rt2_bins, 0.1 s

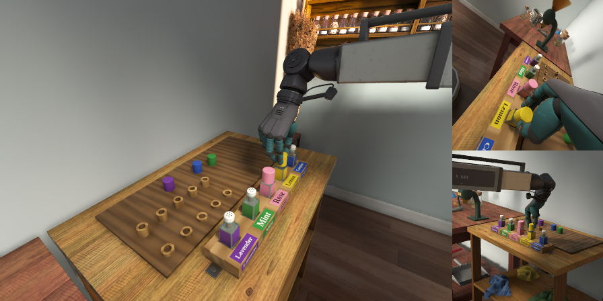R 629 -58 99, -5 -15 -99, 22 96 -15, 23, tips 15 26 122, 24 64 123, 6 64 123, -8 31 76, -18 31 68. Camera 498 428 367, 47 -75 -46, -85 -52 -2

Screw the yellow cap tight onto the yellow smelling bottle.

0 128 128 128 128 128 83 234 128 128 128 128 128 128 128 127 128 128 128 126 128 128 127
